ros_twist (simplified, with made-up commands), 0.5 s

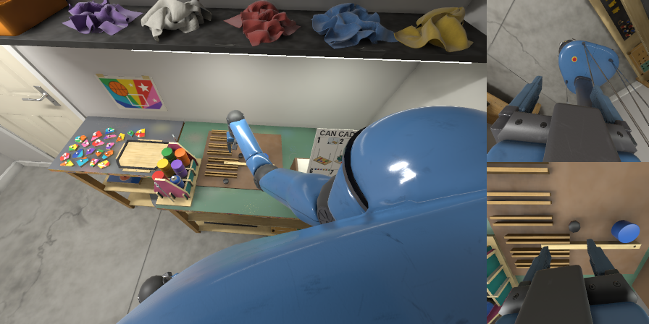R 610 -270 966, 0 -1 -100, -36 -93 1, 70. L 171 220 885, 0 0 -100, 5 -100 0, 94. Base. Head -28 58. Camera 90 -32 1741, 47 -25 -85, -47 -88 0

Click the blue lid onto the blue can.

right_twist: {linear: {x: 0.000, y: -0.001, z: 0.000}, angular: {x: 0.00, y: 0.00, z: 0.00}}
right_gripper: {position: 0.070}
left_twist: {linear: {x: -0.001, y: -0.001, z: 0.000}, angular: {x: 0.00, y: 0.00, z: 0.00}}
left_gripper: {position: 0.094}
cmd_vel: {linear: {x: -0.051, y: -0.047}, angular: {z: 0.000}}
head: {pan: 0.00, tilt: 0.00}
